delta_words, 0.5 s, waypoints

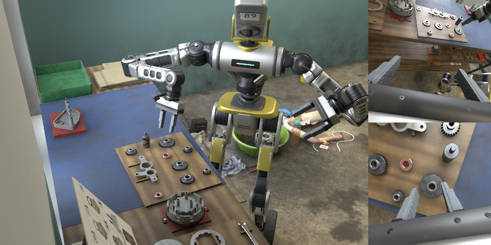R -87 920 1436, -19 95 -26, -80 0 61, 45. L 404 794 1244, -82 57 1, -10 -16 98, 110. Base. Camera 1864, -1 53 85, 100 2 0

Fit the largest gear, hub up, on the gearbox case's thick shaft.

R left 1 down 58 near 1 cw 1 L right 0 B500500500
